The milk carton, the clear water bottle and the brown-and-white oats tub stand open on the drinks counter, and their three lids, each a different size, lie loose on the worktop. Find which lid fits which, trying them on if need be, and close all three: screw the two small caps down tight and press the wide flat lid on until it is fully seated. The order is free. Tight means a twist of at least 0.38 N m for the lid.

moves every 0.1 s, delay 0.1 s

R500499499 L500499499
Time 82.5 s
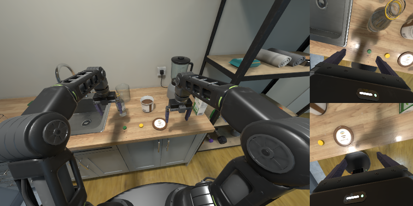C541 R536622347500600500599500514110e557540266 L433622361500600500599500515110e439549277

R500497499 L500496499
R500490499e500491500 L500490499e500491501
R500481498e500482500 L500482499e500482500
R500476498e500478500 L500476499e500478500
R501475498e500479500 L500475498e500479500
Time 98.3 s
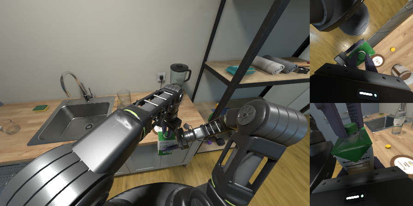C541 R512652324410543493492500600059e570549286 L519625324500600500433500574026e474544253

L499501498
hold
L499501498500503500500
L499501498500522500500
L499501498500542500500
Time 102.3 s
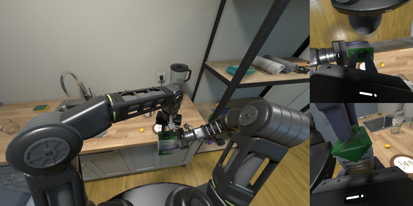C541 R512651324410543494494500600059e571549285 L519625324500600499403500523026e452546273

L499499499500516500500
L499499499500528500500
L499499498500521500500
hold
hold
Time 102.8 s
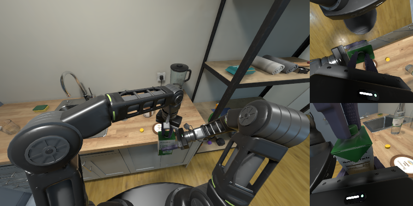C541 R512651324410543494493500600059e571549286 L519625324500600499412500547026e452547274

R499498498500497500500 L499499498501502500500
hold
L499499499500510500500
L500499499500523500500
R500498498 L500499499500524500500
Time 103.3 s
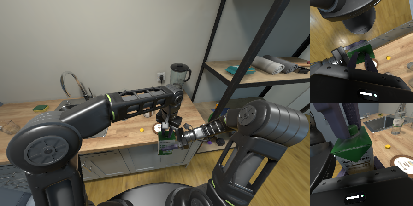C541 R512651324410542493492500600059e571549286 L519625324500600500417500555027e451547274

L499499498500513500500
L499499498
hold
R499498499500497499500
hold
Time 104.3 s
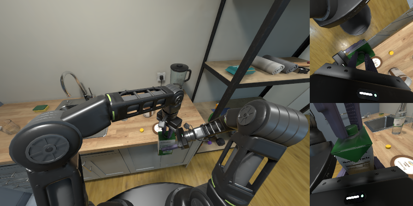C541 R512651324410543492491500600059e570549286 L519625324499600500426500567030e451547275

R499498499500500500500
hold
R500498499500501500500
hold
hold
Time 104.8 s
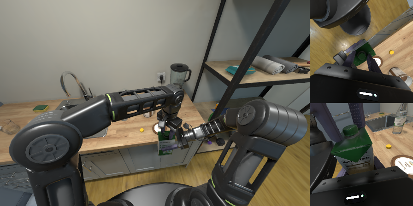C541 R512651324410543492491501600059e570549286 L519625324499600500427500568043e451547275

hold
L499500499500477500500
L499500499500455500500
L499499499501448500500
L499499498501448500500
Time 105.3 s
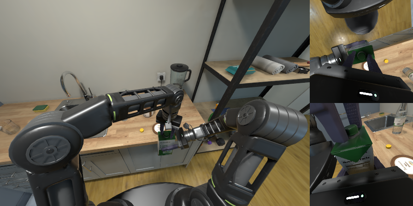C541 R512651324410543492491501600059e570549286 L519625324499600499405500531043e452547274

L499499498500448500500
R500497499500501500500 L499499499500448500500e506497492
L499499499500448500500
L499499498500451500500
L499499499500469500500
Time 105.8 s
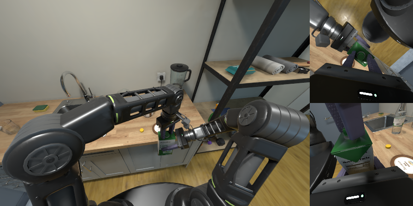C541 R512651324410543492492501600059e571549286 L519625324500600499422500437043e455545270

hold
hold
hold
L499500498500500500460
L499500499500500500460
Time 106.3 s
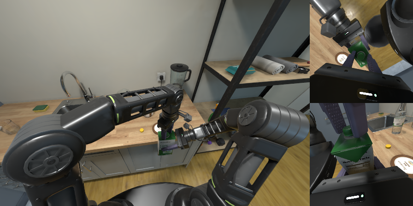C541 R512651324410543492492501600059e571549286 L519625324500600499435499424043e455545269

L499499499501500500460
hold
L499499498500500500467
hold
hold
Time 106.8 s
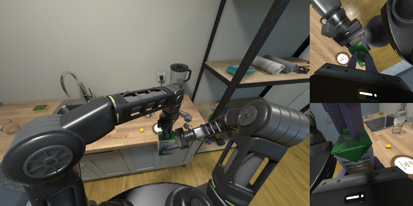C541 R512651324410543492492501600059e571549286 L519625324500600500435500424026e455545269

hold
hold
hold
L498499498500517500500
L498499498500534500500
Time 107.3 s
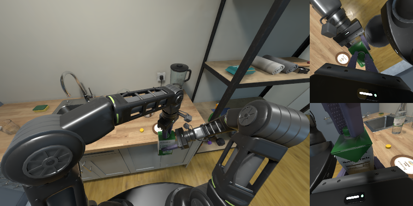C541 R512651324410543493492500600059e571549286 L519625324500600500432500426026e455545269

L499499498499535500500
L500499498499529500500
L499499498500517500500
L498499498500507500500
hold
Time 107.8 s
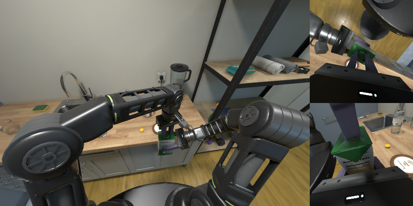C541 R512651324410543494493500600059e571549285 L519625324500600500407500463026e454545271

hold
L499499499500516500500
L499499499500527500500
L499499498500520500500
hold
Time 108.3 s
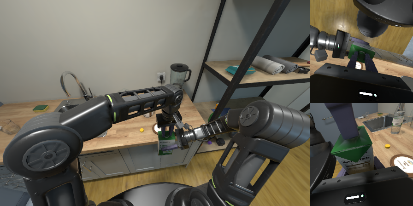C541 R512651324410543494494501600059e571549285 L519625324500600500401500485027e453546272

L499499498
hold
L499500499500502500521
hold
L499499498
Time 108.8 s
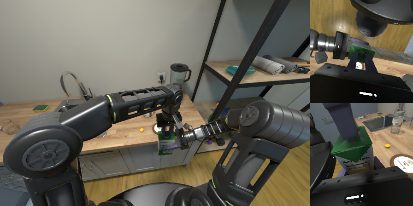C541 R512651324410543494494501600059e571549285 L519625324500600500401500487026e453546272

R499498498500497500500
hold
hold
hold
hold
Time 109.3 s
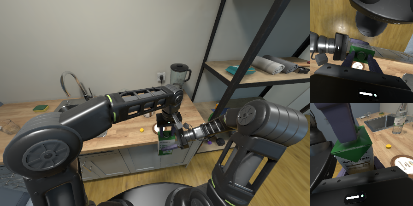C541 R512651324410543492491501600059e570549286 L519625324500600500401500489047e453546272

L499495499
L498491499500499500500
L492487499500494500503
L483486500499488500507
L471490502498478500500
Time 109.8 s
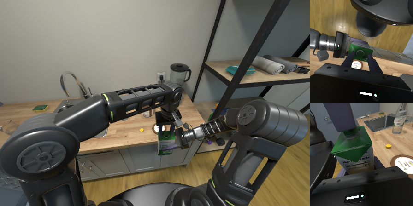C541 R512651324410543492491501600059e570549286 L517621324500600499401500483047e452545271

R500497499501501500500 L461495503497468499514
R501492503501502500500 L455500505497462498500
R503487508500504500500 L451503507496458497508
R508482520500508500500 L451505510494457495500
R513480532500512500500 L453506513494457493508
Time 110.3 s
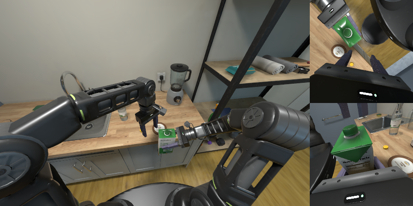C541 R514648327410543496496500600059e572548283 L494620328507600495434501425068e441543264

R520481541500516500500 L456507516495458491500
R526485545500518501500 L458507520497460489507
R531488546501519501500 L460507524499462487500
R533491546501519500500 L463508527500464485505
R535493545500519500500 L464509529502467484500
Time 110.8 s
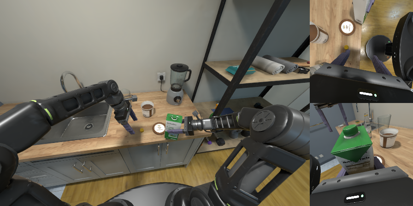C541 R527640351413542525527500596059e574548279 L471625339531595502505500400087e430544257

R538495543500519500500 L465509532504469484500
R539496542500519499500 L466509535507471484500
R540497540500520499500 L467509537509473484500
R540498538501520500500 L466509538512475484500
R541499537501519500500e497504512 L466510538513477484503
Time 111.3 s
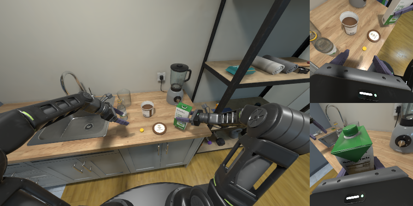C541 R548639375427543554560500580059e575549282 L452630358549580534558499419088e424545255

R540500535500519500500 L467510538514479486500
R539501533500519500500 L467509537515481487500e492507516
R539502529500519499500 L470508531515484489500
R538502527500519499500 L475507526514487492500
R537502524500520500500 L482504518511491495500
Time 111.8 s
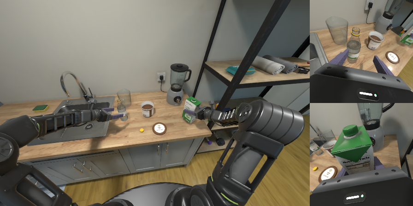C541 R569641393451543576584500555059e574552289 L434636378547555569583499444091e419549262

R535503522500519500500 L490501511507494497500
R533504519500519500500 L497499505
R532504516500519499500 L500499501
R526505512500516499500 L501499499501500500500
R519507508500512500500
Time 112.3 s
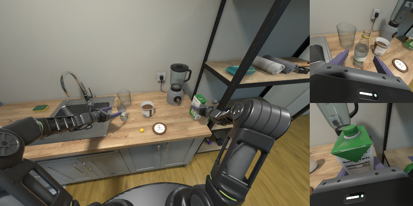C541 R588645405480543588598500522059e573554293 L430637382543547577587500451091e417552266

R511509504500507500500 L500499499
R505510501500503500500
R501507500
R500505499500501499529
R499502498
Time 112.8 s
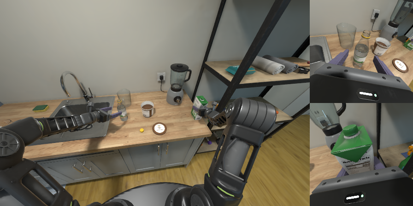C541 R592650407489543590599500512059e572557298 L430637382543546577587500451091e417552266

R498499498500500500500
hold
R500501499
hold
hold
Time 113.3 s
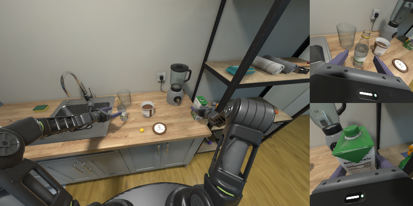C541 R592651408489543590599500512088e572557299 L430637382543546577587500451091e417552266

hold
hold
hold
R501499499
hold
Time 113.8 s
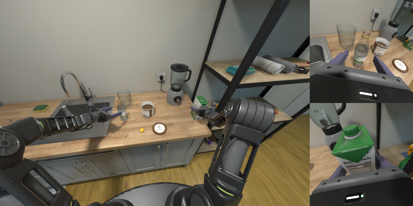C541 R592651408489543590599500512088e572557299 L430637382543546577587500451091e417552266

hold
hold
R500497493
R501494487
R502488478
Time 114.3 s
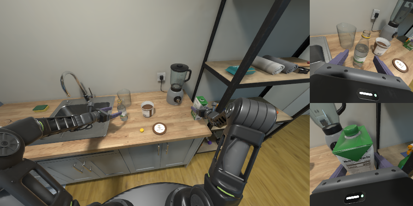C541 R593650406489543590599500512088e572557298 L430637382543546577587500451091e417552266

R503484469
R501482463500499500500
R497483460499497500497
R486487462497492499500
R475491465495488499500
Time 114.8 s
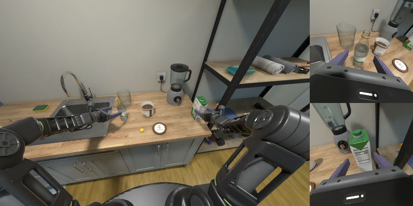C541 R592642388487544589599500515088e577549280 L430637383544546577587500451091e417552266

R462496469492483499496
R452499472490478498492
R448501475490476496500
R446502477490475494495
R446503480489474493500
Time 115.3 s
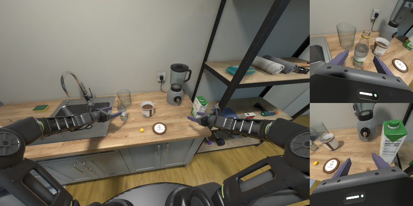C541 R569641373460557572587500549073e580546263 L430637383544546577587500451091e417552267

R446503482489473492495
R447504485490472491500
R447505487491472490495
R447505489492472489500
R448505491493472487495
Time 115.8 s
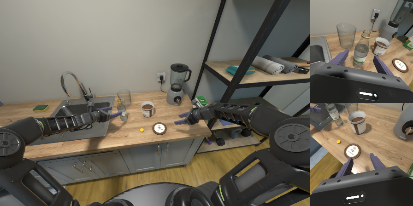C541 R540643365444576534552500585062e577545269 L430637383543546577587500451091e417552266

R449507494495471486500
R450508496496471486497
R451510497498471486500e461506535
R452511498500471485500
R453513499502471484500
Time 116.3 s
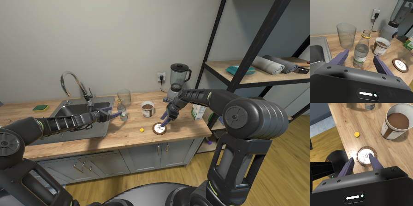C541 R512648362459591499499500600054e561547287 L430637382543546577587500451091e417552266

R454515500503472485500
R455516500505472485500
R457517500507472486500
R460517499508475488500
R466516498507479490500
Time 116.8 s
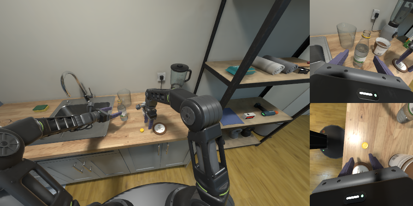C541 R488657363489599493447500585054e537555300 L430637382543546577587500451091e417552266

R476512498506485493500
R486508499505490496500
R494503499
hold
hold
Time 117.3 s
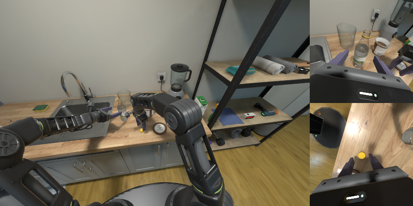C541 R478662362500600500431500572054e525559300 L431637382544546577587500451091e417552266

R501499500500500500500
hold
R501503499500500500497 L503501502
R501511500 L506504506
R501518500500500500493 L511509514
R501522500e493508505 L515513523
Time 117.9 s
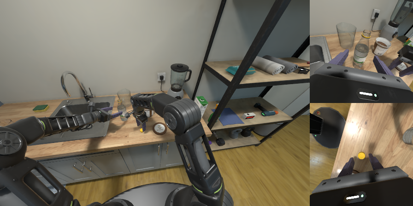C541 R478664363500600500431500572054e524560301 L432638384544546577587500451091e417553268

R501520500500500501492e493507504 L518516527
R501514500e496506504 L517515527
R502507500501500500460 L513512521
R501502499501500500460 L509507513
R501499498500500500463 L505502506
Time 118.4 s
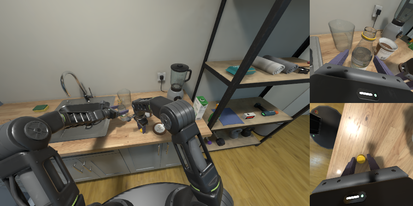C541 R478673363500600500431500572037e521563303 L439647397544547577587500451091e418560280

R501499499 L503500502
L501499500
hold
R501499499 L500499499500500500460
L501499499500500500460
L501499499500500500460
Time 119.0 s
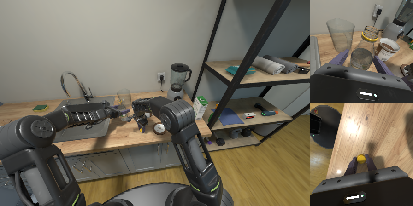C541 R478674363500600499431500572031e521563303 L440647399544546577587500451091e418561282

hold
hold
L501499499501500500460
L501499499501500500460
L501499499500500500460
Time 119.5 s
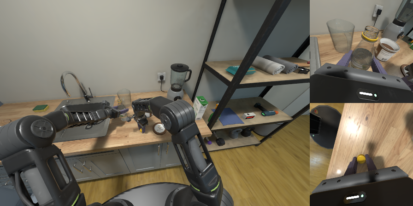C541 R478674363500600500431500572031e521563303 L440647399544546577587500451063e418561282

L501500499500500500490
L501500498500500500490
L501500499500500500490
hold
hold
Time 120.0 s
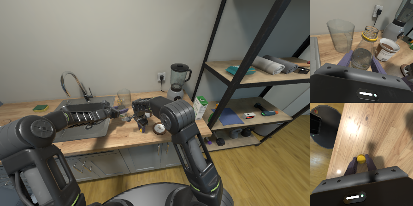C541 R478674363500600500431500572031e521563303 L440647399544546577587500451061e418561282

hold
hold
hold
hold
hold
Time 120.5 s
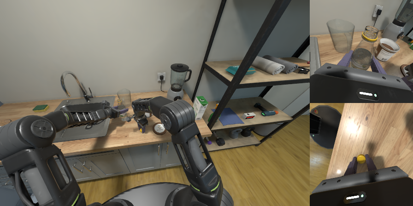C541 R478674363500600500431500572031e521563303 L440647399544546577587500451061e418561282

R502499500
hold
hold
hold
R500494499
R500487498
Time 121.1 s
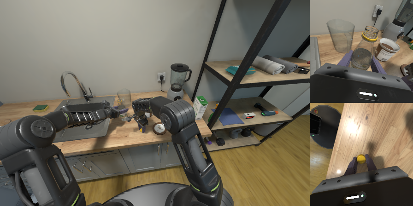C541 R478673363500600499431500572031e521563303 L440647399544546577587500451061e418561282

R500477497500497500500
R500468494500492500500 L501499498
R498461487500484500500 L502496498
R496458480500477500500 L502491496500501500500
R495457474500471500500 L505484489500504500500
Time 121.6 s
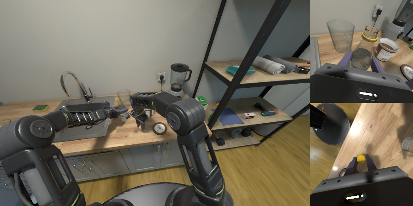C541 R477657359500600500419500558031e526557299 L441647399544546577587500451061e418561282

R495457469500466499500 L508480480500507501500
R495458465500465499500 L513479468500511501500
R494461463499465500500 L517481458500514500500
R493464462499466500500 L520485452500516499500
R492466460499467500500e510490482 L522488449500518500500
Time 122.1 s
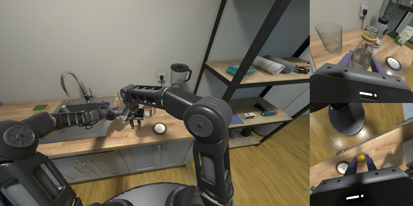C541 R474635342500600500400500498031e536548289 L446638383557546568577500436061e419554273

R490470457499468499500 L522491447500518500500
R488474456500469499500 L522493446500518500500
R487480459500472500500 L522496445501518500500
R487485463499476500500 L521500445500518500500
R490491472499483500500 L519504445500518500500
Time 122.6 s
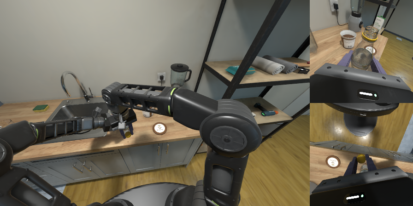C541 R467621320500600500417501444031e541544280 L458635355576546546552500415061e419549261

R493495483499490500500 L517509446500518500500
R497498491 L515514447500518500500
R500499497500499501500 L512519451500517500500
L509522459500514500500
L506523469500510500500
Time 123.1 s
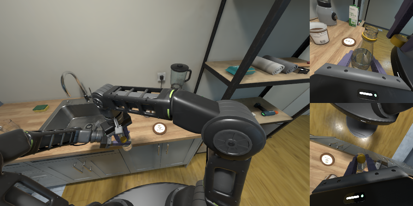C541 R464619313500600500426500433031e541543278 L465643327586546521523500403061e418549257

L503519482500506500500
L502513491
L502506497500501500500
hold
hold
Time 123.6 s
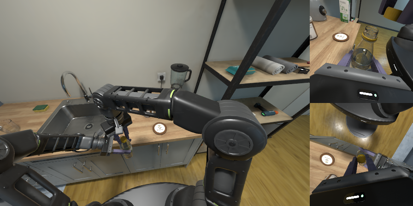C541 R464619313500600500426500433031e541543278 L467651321588546514515500401061e416551262

L500498499
R501500499500499500500
R499500502500498500500
R497500505500496500500
R495502509500492500500
